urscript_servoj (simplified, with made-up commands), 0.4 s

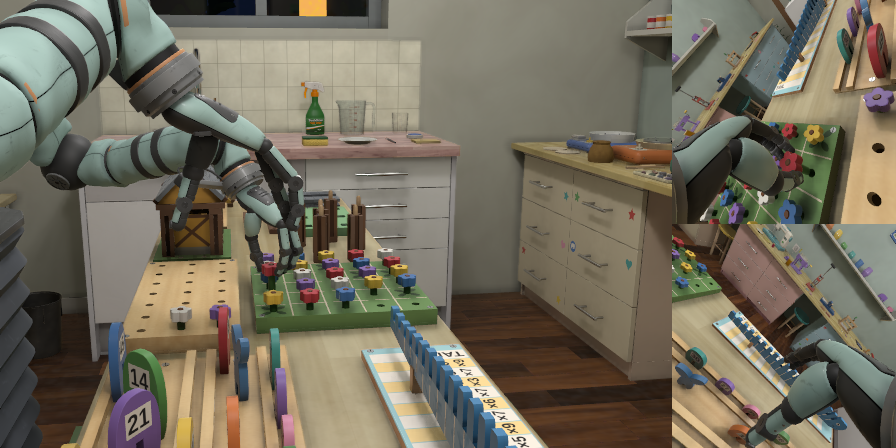R joints 43 54 -35 134 79 -121 106, 430 -183 198, 0 0 -100, 100 0 0, 81, tips 13 -10 103, 18 89 104, 3 90 105. L joints 24 35 -24 106 62 -80 25, 481 174 50, 0 0 -100, -82 57 0, 20, tips 12 -23 104, 20 -56 105, 5 -56 105. Torso joints 264. Base. Camera 424 -813 334, 15 96 -22, 99 -15 0
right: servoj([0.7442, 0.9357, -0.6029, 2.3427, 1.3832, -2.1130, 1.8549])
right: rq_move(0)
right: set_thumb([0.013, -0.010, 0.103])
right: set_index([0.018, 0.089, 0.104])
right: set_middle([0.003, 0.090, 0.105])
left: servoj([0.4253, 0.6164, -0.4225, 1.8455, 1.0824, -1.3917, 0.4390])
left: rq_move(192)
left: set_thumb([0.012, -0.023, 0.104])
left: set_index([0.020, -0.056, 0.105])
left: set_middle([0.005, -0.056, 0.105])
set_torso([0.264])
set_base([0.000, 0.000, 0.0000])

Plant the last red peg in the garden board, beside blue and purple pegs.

left: servoj([0.4166, 0.6129, -0.4250, 1.8407, 1.0707, -1.3779, 0.4293])
left: rq_move(238)
left: set_thumb([0.013, -0.033, 0.101])
left: set_index([0.019, -0.050, 0.103])
left: set_middle([0.005, -0.051, 0.103])
set_base([0.000, 0.000, 0.0001])
